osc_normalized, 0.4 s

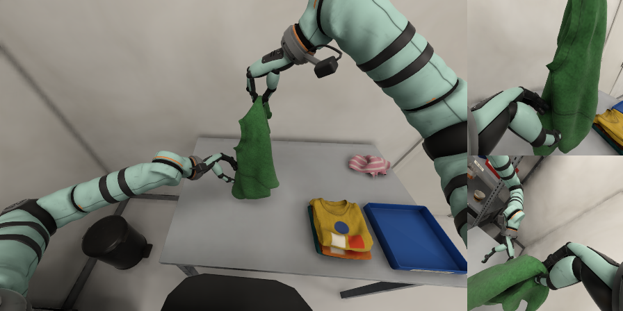R 464 -22 465, 14 0 -99, 21 98 3, 0, tips 13 33 105, 19 43 105, 3 40 105. L 422 33 242, -10 -76 -64, -99 12 0, 39, tips 13 -13 104, 17 -65 105, 3 -65 105. Base. Camera 95 7 671, 68 6 -73, 8 -100 0

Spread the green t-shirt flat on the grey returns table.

[0.000, 0.000, 0.000, 0.000, 0.000, 0.000, 0.99, 0.000, 0.000, 0.000, 0.000, 0.000, 0.000, 0.000, 0.000, 0.000, -0.021, -0.094, 0.000, 0.000, 0.000, 0.000, 0.02, 0.000, 0.000, 0.000, 0.000, 0.000, 0.000, 0.000, 0.000, 0.000, 0.000, 0.000, 0.000]
